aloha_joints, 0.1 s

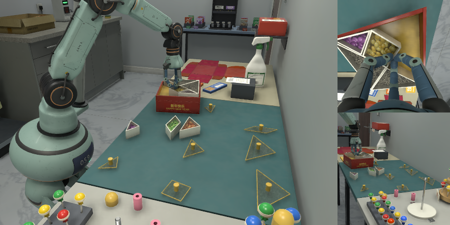R joints -50 17 97 -16 60 -88, 327 349 102, 7 -6 -100, -82 56 -9, 0, tips 0 -9 147, 6 4 146, -6 4 146. Torso joints 167. Base. Camera 653 -774 537, -27 86 -44, 95 30 0
[-0.870, 0.294, 1.689, -0.275, 1.053, -1.543, 0.00, 0.000, -0.009, 0.147, 0.006, 0.004, 0.146, -0.006, 0.004, 0.146, 0.167, 0.000, 0.000, 0.000]

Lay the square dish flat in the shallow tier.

[-0.869, 0.297, 1.694, -0.276, 1.045, -1.541, 0.01, 0.000, 0.004, 0.140, -0.008, -0.005, 0.136, 0.009, -0.006, 0.135, 0.167, 0.000, 0.000, 0.000]
